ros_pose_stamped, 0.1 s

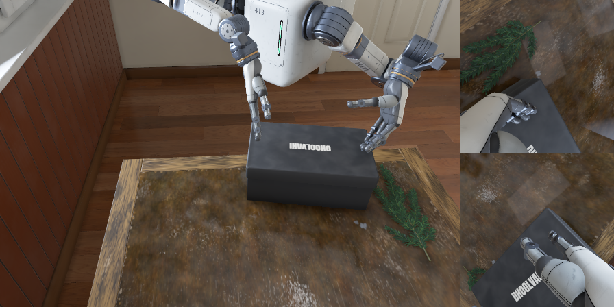R 295 211 235, -42 83 -38, 57 -8 -81, 49, tips 68 88 87, 35 146 93, 5 157 98, -23 146 96, -50 124 82. L 222 380 210, 79 -51 -33, -1 -56 83, 96, tips 15 12 123, 21 -106 124, 4 -106 126, -13 -107 122, -28 -104 102. Camera 960 618 732, -57 -51 -65, -66 75 0
right_pose: {position: {x: 0.2954, y: 0.2110, z: 0.2347}, orientation: {x: -0.735, y: -0.384, z: -0.008, w: 0.558}}
right_gripper: {position: 0.0488}
right_thumb: {thumb_x: 0.0683, thumb_y: 0.0876, thumb_z: 0.0866}
right_index: {index_x: 0.0346, index_y: 0.1460, index_z: 0.0932}
right_middle: {middle_x: 0.0052, middle_y: 0.1568, middle_z: 0.0981}
right_ring: {ring_x: -0.0232, ring_y: 0.1462, ring_z: 0.0957}
right_little: {little_x: -0.0496, little_y: 0.1240, little_z: 0.0816}
left_pose: {position: {x: 0.2220, y: 0.3804, z: 0.2095}, orientation: {x: 0.791, y: 0.204, z: 0.391, w: 0.424}}
left_gripper: {position: 0.0960}
left_thumb: {thumb_x: 0.0150, thumb_y: 0.0123, thumb_z: 0.1230}
left_index: {index_x: 0.0211, index_y: -0.1057, index_z: 0.1242}
left_middle: {middle_x: 0.0041, middle_y: -0.1059, middle_z: 0.1258}
left_ring: {ring_x: -0.0126, ring_y: -0.1071, ring_z: 0.1216}
left_little: {little_x: -0.0282, little_y: -0.1044, little_z: 0.1022}

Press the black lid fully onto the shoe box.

right_pose: {position: {x: 0.2934, y: 0.2146, z: 0.2225}, orientation: {x: -0.739, y: -0.384, z: -0.005, w: 0.553}}
right_gripper: {position: 0.0486}
right_thumb: {thumb_x: 0.0687, thumb_y: 0.0875, thumb_z: 0.0867}
right_index: {index_x: 0.0347, index_y: 0.1463, index_z: 0.0932}
right_middle: {middle_x: 0.0052, middle_y: 0.1570, middle_z: 0.0980}
right_ring: {ring_x: -0.0234, ring_y: 0.1476, ring_z: 0.0938}
right_little: {little_x: -0.0496, little_y: 0.1240, little_z: 0.0817}
left_pose: {position: {x: 0.2247, y: 0.3788, z: 0.1995}, orientation: {x: 0.791, y: 0.204, z: 0.390, w: 0.425}}
left_thumb: {thumb_x: 0.0150, thumb_y: 0.0120, thumb_z: 0.1231}
left_middle: {middle_x: 0.0038, middle_y: -0.1054, middle_z: 0.1251}
left_ring: {ring_x: -0.0125, ring_y: -0.1072, ring_z: 0.1215}
